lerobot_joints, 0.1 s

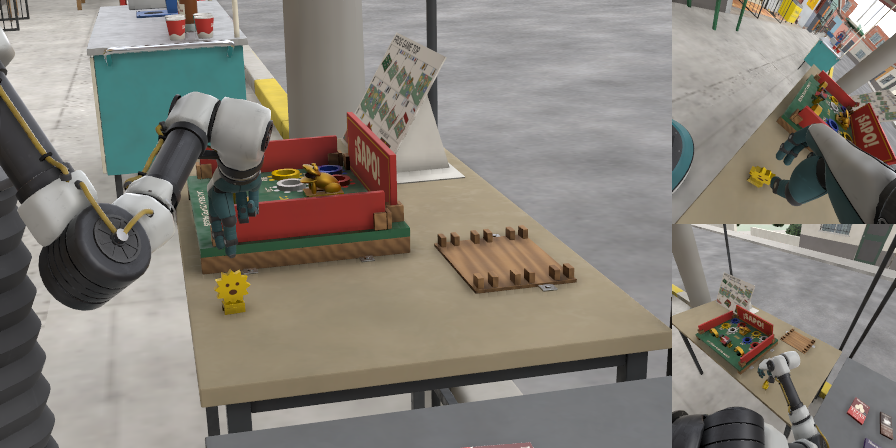R joints -3 36 123 57 -80 -28, 384 -260 110, 0 0 -100, 63 77 0, 24, tips 15 28 125, 24 66 125, 6 67 125, -10 40 66, -22 39 59. Torso joints 424. Base. Camera -688 -1201 600, 78 54 -31, 56 -83 -4
{"j1.pos": -3.5, "j2.pos": 36.2, "j3.pos": 122.9, "j4.pos": 57.5, "j5.pos": -79.8, "j6.pos": -28.4, "grip.pos": 25, "thumb_x.pos": 15.3, "thumb_y.pos": 27.9, "thumb_z.pos": 124.6, "index_x.pos": 23.5, "index_y.pos": 66.3, "index_z.pos": 125.4, "middle_x.pos": 6.4, "middle_y.pos": 66.6, "middle_z.pos": 125.2, "ring_x.pos": -10.0, "ring_y.pos": 40.4, "ring_z.pos": 66.0, "little_x.pos": -21.7, "little_y.pos": 39.0, "little_z.pos": 59.4, "t1.pos": 424.2, "forward.pos": 0.0, "left.pos": 0.0, "turn_left.pos": 0.0}

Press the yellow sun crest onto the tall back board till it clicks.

{"j1.pos": -3.6, "j2.pos": 36.2, "j3.pos": 123.0, "j4.pos": 57.4, "j5.pos": -79.7, "j6.pos": -28.3, "grip.pos": 24, "thumb_x.pos": 15.5, "thumb_y.pos": 27.6, "thumb_z.pos": 124.7, "index_x.pos": 23.6, "index_y.pos": 65.7, "index_z.pos": 125.4, "middle_x.pos": 6.3, "middle_y.pos": 66.3, "middle_z.pos": 125.0, "ring_x.pos": -10.1, "ring_y.pos": 40.4, "ring_z.pos": 65.6, "little_x.pos": -21.4, "little_y.pos": 39.0, "little_z.pos": 59.3, "t1.pos": 424.2, "forward.pos": -0.1, "left.pos": 0.0, "turn_left.pos": 0.0}
